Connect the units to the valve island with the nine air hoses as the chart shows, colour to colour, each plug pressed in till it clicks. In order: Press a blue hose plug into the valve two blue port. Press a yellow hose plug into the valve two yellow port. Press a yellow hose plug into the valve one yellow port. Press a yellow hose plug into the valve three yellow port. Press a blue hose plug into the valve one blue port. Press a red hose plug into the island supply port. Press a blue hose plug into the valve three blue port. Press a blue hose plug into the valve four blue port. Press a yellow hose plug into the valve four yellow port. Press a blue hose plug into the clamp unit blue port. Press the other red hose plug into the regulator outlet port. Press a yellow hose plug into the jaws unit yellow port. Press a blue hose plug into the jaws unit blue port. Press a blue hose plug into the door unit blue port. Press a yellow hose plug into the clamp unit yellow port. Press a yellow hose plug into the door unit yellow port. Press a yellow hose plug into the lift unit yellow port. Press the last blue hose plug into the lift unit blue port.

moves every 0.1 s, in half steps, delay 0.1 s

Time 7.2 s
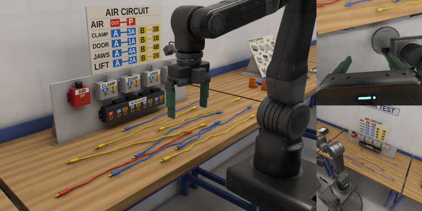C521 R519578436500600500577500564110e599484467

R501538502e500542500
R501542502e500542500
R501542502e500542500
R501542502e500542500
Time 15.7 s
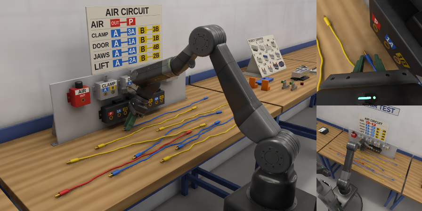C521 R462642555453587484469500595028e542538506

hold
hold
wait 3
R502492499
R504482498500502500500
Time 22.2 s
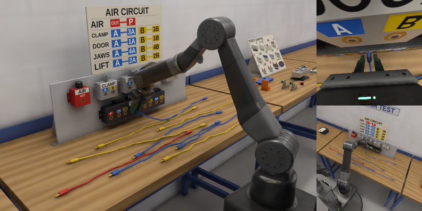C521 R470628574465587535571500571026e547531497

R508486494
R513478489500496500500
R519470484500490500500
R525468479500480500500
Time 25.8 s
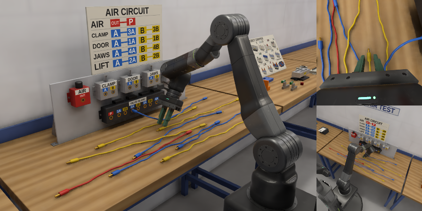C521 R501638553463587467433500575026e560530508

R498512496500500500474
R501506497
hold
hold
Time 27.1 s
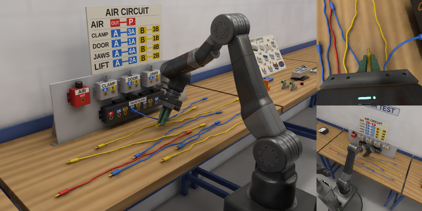C521 R500635553461587469439500579012e561529506

R481452520501550502500
R481460520503554501500
R481470520502554499500
R482476522500554500500
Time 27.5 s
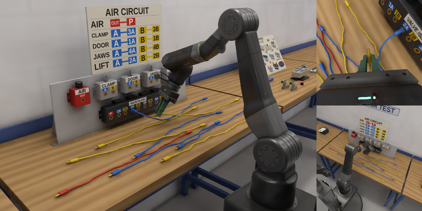C521 R496626557452587485471500596012e565524499

R485484523501556502500
R485490520501556502500
R485494520500556500500
R485496520500556500500
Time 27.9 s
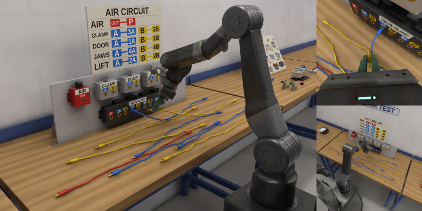C521 R492622563451587508516500599012e566522493

R486496522502556499500
R486500522502554499500
R485508523501550502500
R481514525501544502500
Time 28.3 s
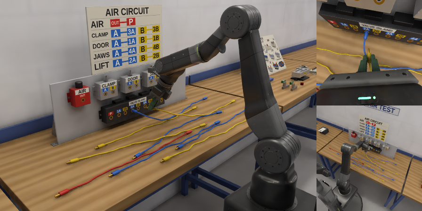C521 R489622567457587525549499587012e564522491

R476520527500532500500
R472522529500522500500
R476518527
R480512523
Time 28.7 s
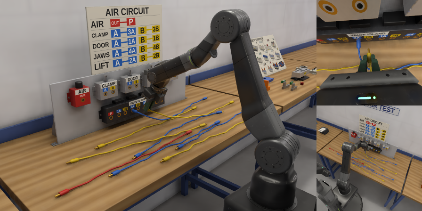C521 R484626573465587535569500572012e556526494

R489504514
R495500507
hold
R500498500
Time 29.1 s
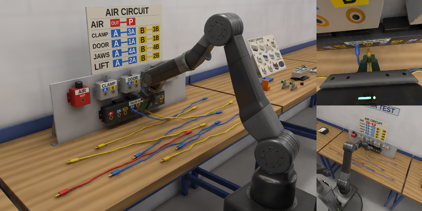C521 R480628577465587535570500571012e553528497

hold
hold
hold
R500498500
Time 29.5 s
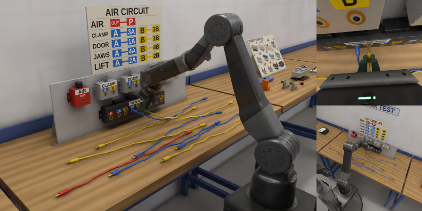C521 R480628577465587535570500571012e553529497

R497500504
R495500504
R495500507500502500500
R495498507
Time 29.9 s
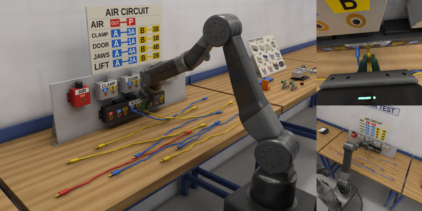C521 R479628578465587535570500571012e552529498

R493498508
R495498507
R493498508
R491498509
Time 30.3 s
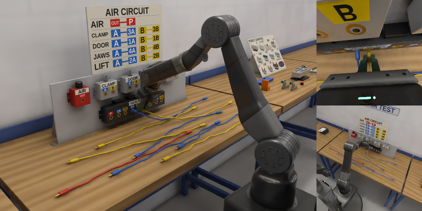C521 R478628579465587535571500571012e551530499

R489498510
R491498509
R488498512
R486498513
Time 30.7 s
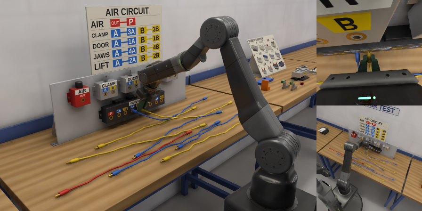C521 R477628580466587535571500571012e550531500

R484498517
R484500517
R488498512
hold
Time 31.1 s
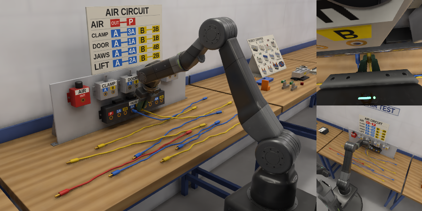C521 R476628581466588534571500571012e549532501

R491498509
R494498505
R497498504
R500498500
R504498498501500502500
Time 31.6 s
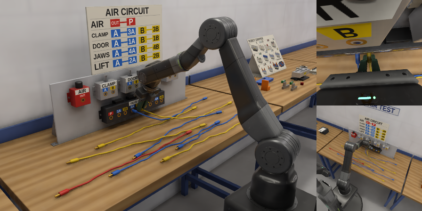C521 R476628581466587535571500571012e549532500

R505498496
hold
hold
hold
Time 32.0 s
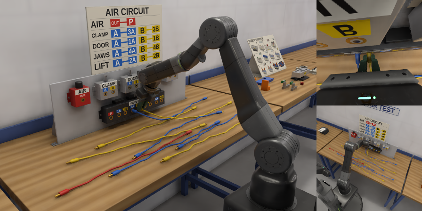C521 R476628581465587535571500571012e549531500

R503498496500500500514
R502498499
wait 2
R503498496
R505496496
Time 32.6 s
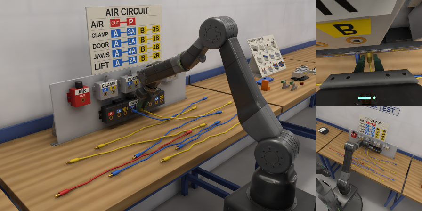C521 R476628581465587535571500571026e549531500

R506492495
R507484492500498500500
R507474483500494500500
R506466471500488500500
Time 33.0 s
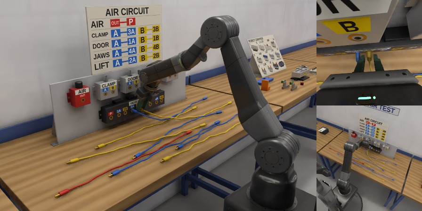C521 R477627580465587535570500571026e551530499

R492468453500478500500
R479476439500466500500
R463488429500454500500
R456498424500446500500
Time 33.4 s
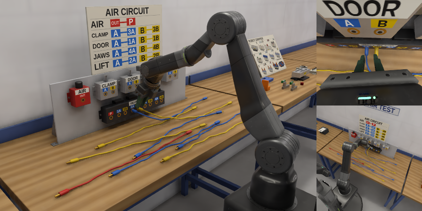C521 R474620569459587527555500584026e555526493

R451504422500444500500
R453504421498444501500
R453506421498444501500
R454508420498444501500
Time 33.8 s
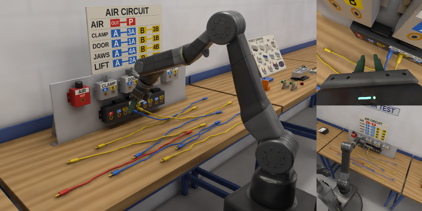C521 R465621554452587511522499598026e553527492

R454508420500444500500
R455510422500444500500
R455508422498444501500
R458510423498444501500
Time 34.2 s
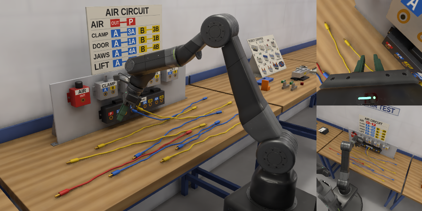C521 R455623537452587491480499598026e548529491

R460512426498446501500
R463518429498450501500
R468524440500456500500
R477526453500466500500
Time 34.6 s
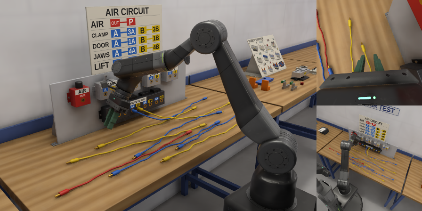C521 R446627522459587472444500583026e539534491

R485522469498478501500
R494514483499488503500
R499506494
R501500497500498500500
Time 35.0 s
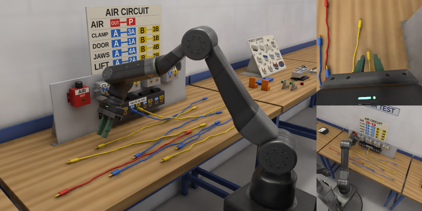C521 R441632514465587465429500571026e533538491

R502500499
hold
hold
hold
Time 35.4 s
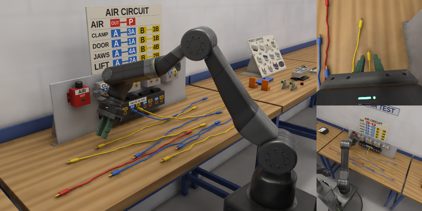C521 R441632514465587464429500570026e533538491

hold
hold
R504496500
hold
R503498501
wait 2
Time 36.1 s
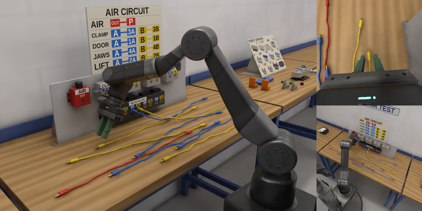C521 R442632514465587464429500570026e533538491

R502502499
R501508497
R500518496
R499526494
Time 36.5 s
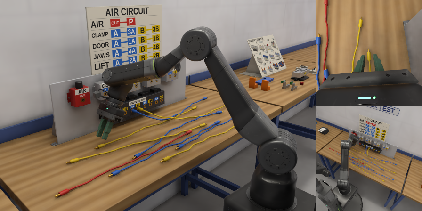C521 R441634514465587464429500570026e532539491

R497530495
R497530495
R500522496
R501514497500500500474
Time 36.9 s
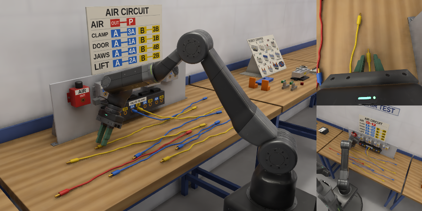C521 R440640513465587464429500570026e530541491

hold
hold
hold
hold
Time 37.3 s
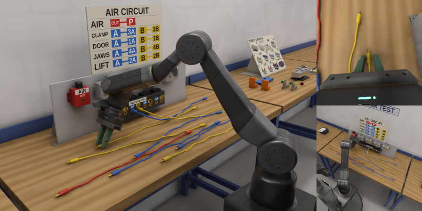C521 R440642513465587464429500570017e529542491

hold
hold
R503490501
R504480503501504502500
R509464509501510502500
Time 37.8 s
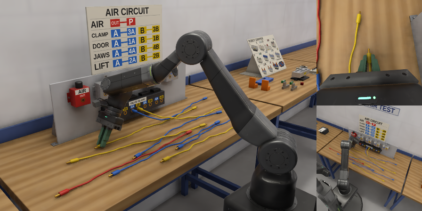C521 R440641513465587464429500570012e529542491

R517452516500520500500
R524446531500532500500
R531452541500544500500
R537464549500552500500
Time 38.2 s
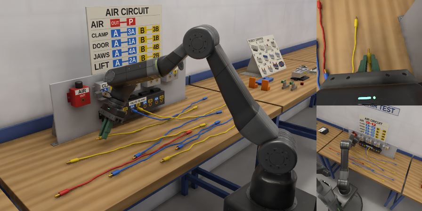C521 R443632516460587470440500580012e536536490

R541476551500554500500
R541486553500556500500
R541490553502556499500
R542492555502556499500
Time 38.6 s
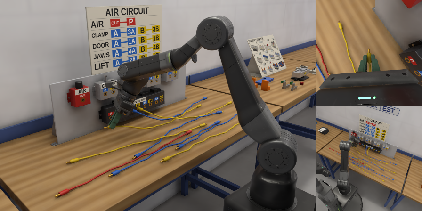C521 R451627527451586487476500597012e546529488

R542494555500556500500
R543494552500556500500
R543492552502556499500
R545490551502556499500
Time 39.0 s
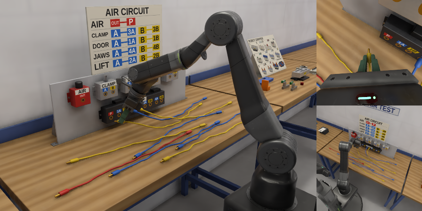C521 R459626539451587508517501599012e551526486

R545494551500556500500
R541496553501554502500
R533500553503548501500
R517506548502536499500
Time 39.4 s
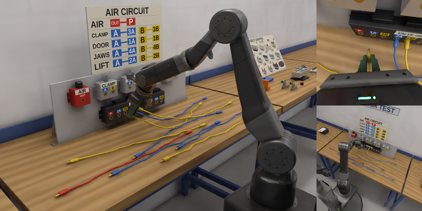C521 R468625550458587527555500584012e554525486

R499514543500526500500
R486514536500514500500
R483512528
R486506518
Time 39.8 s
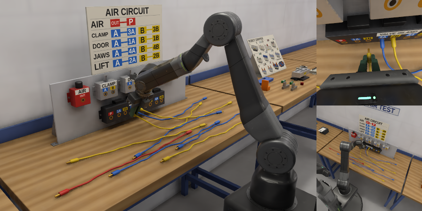C521 R469627560465587535570500571012e550528489

R491500509
hold
R500498500
hold
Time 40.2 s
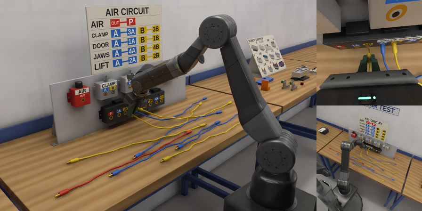C521 R466628563465587535570500571012e547529491

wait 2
R501498502
R497500504
R496500506497500499500
R495498507
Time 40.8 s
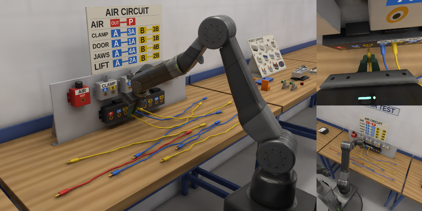C521 R466628563465587535570500571012e547530492

R495498507
R493500508
R493498508
R495498507
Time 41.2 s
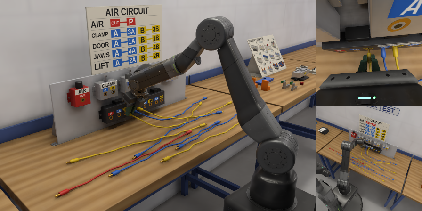C521 R464628565465587534570500571012e545531493

R493498508
R490498512
R490498512
R490498512
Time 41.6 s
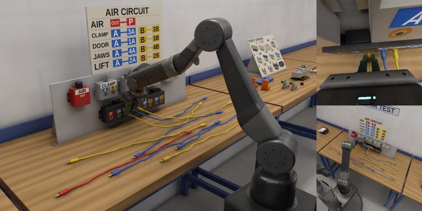C521 R463628566466588534570500571012e544532494

R487500515
R484500517
R484500517
hold
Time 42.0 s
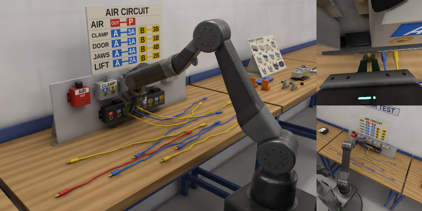C521 R462628567466588533570500571012e543533495

R490498512
R493498508
R496498506
R499498503
R503498501
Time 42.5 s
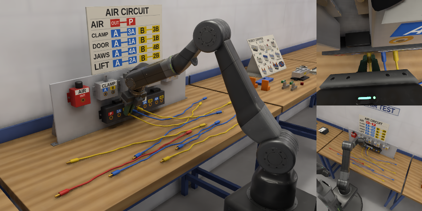C521 R462628567466588533570500571012e543533495

R504498498
R505498497
hold
hold
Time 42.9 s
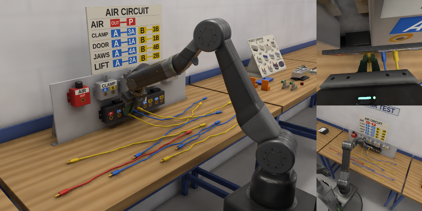C521 R462628567465587534570500571012e544532494

hold
R504498498500502500514
hold
hold
R502498499
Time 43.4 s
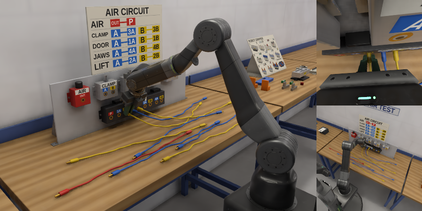C521 R462628567465587535571500571012e544532494

R504498498
R507496496
R508492494
R510484493
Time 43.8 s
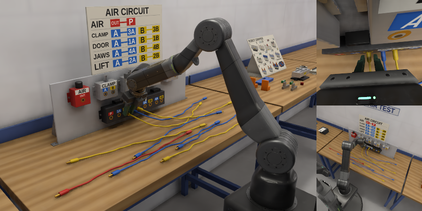C521 R463628566465587535571500571026e544532494

R517474489500504500500
R530466488500510500500
R548468490500522500500
R565476493500534500500
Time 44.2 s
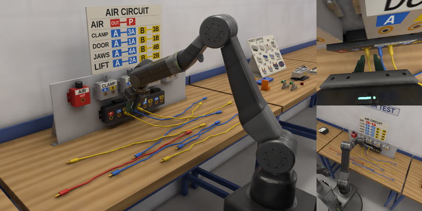C521 R467623564467587536574500567026e548529491

R578488495500546500500
R586498498500552500500
R591504500502556499500
R591506500502556499500
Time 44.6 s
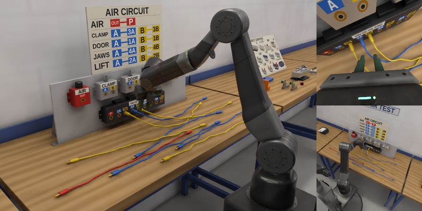C521 R484621564481587545593500538026e555525487

R592508497500556500500
R591506496500556500500
R591506496500556500500
R591506496500556500500
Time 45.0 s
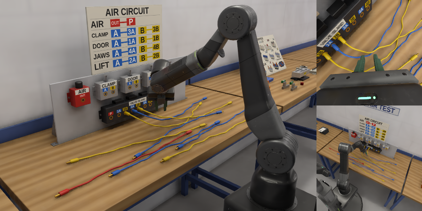C521 R503623563501587549600500497026e561522485

R591506496502556499500
R590506494501556497500
R590506494499554498500
R589508495500554500500
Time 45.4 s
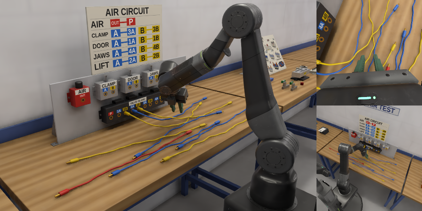C521 R522624562521587545590500457026e564521485

R586512494500554500500
R581518492500550500500
R567524492500542500500
R555526493499534498500
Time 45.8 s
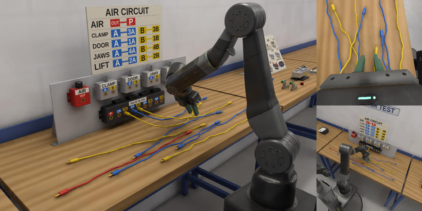C521 R540627561536587534568501427026e567521487

R536522496499522498500
R519514498500512500500
R510508497500506500500
hold
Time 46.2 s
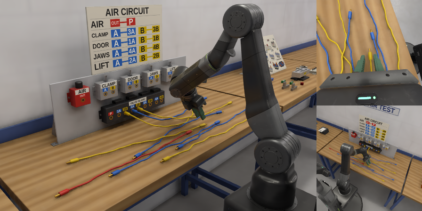C521 R547632560541587528557500418026e566521490

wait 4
R499500498
hold
hold
hold
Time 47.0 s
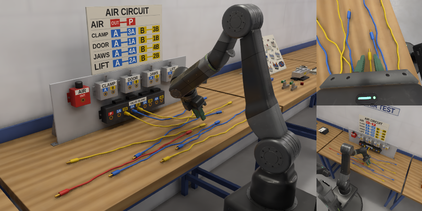C521 R547632560541587528556500417026e566522490

R502504499
R502510499
R504520500
R505528502500502500500
R506530504
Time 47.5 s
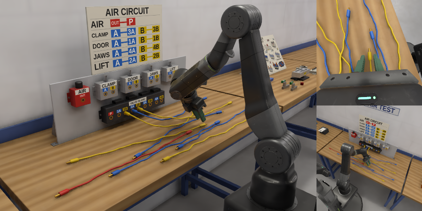C521 R547635560541587528556500417026e564522491

R506530504
R505522502
R504514500503500501474
hold
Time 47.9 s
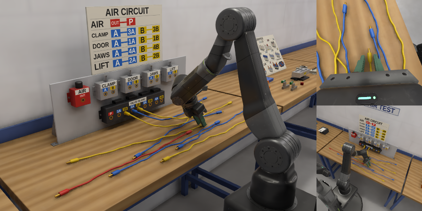C521 R548641561542587528556500417026e561524495

R502500499500500500500
hold
hold
hold
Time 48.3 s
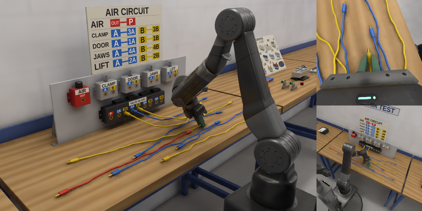C521 R548642561542587528556500417012e561524495

hold
R501492497
R499482498500498500500
R493466504500490500500
R485456510500482500500
